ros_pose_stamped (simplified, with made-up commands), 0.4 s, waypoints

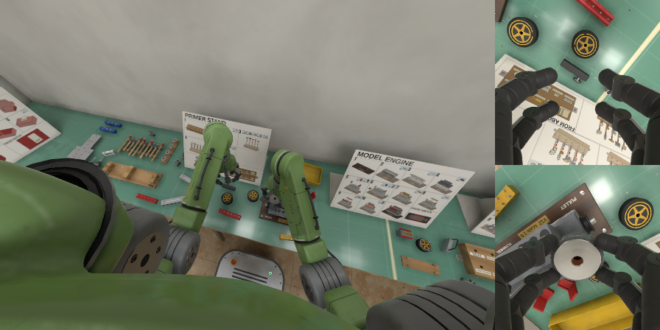R 381 -22 151, -2 0 -100, 52 85 -1, 33, tips 19 -25 146, 18 24 146, -18 25 146, -18 -25 146. L 402 189 191, -1 0 -100, -50 87 1, 38, tips 19 27 146, 18 -27 146, -18 -26 146, -18 27 147. Base. Camera 98 18 843, 50 13 -85, 26 -97 0
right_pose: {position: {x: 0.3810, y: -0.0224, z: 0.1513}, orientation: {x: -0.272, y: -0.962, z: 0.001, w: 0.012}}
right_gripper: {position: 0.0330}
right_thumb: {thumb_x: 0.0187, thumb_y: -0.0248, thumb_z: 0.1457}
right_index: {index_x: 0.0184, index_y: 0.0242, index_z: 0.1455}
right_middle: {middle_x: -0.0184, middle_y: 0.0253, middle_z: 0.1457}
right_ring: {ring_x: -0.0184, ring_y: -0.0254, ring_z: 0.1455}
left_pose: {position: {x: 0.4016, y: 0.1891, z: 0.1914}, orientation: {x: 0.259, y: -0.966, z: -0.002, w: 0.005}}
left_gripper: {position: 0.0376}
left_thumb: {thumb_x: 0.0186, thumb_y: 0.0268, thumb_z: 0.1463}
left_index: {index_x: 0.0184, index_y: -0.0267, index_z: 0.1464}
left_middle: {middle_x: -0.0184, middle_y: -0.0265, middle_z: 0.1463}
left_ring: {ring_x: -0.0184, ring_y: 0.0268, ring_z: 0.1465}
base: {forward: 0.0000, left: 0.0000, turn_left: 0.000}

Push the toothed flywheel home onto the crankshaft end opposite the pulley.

right_pose: {position: {x: 0.3791, y: -0.0227, z: 0.1485}, orientation: {x: -0.271, y: -0.962, z: 0.001, w: 0.011}}
right_gripper: {position: 0.0180}
right_thumb: {thumb_x: 0.0182, thumb_y: -0.0137, thumb_z: 0.1425}
right_index: {index_x: 0.0194, index_y: 0.0082, index_z: 0.1406}
right_middle: {middle_x: -0.0174, middle_y: 0.0073, middle_z: 0.1398}
right_ring: {ring_x: -0.0174, ring_y: -0.0065, ring_z: 0.1396}
left_pose: {position: {x: 0.4015, y: 0.1890, z: 0.1915}, orientation: {x: 0.259, y: -0.966, z: -0.002, w: 0.005}}
left_gripper: {position: 0.0380}
left_thumb: {thumb_x: 0.0186, thumb_y: 0.0272, thumb_z: 0.1463}
left_index: {index_x: 0.0184, index_y: -0.0273, index_z: 0.1465}
left_middle: {middle_x: -0.0184, middle_y: -0.0272, middle_z: 0.1471}
left_ring: {ring_x: -0.0184, ring_y: 0.0264, ring_z: 0.1460}
base: {forward: -0.0002, left: 0.0002, turn_left: 0.000}
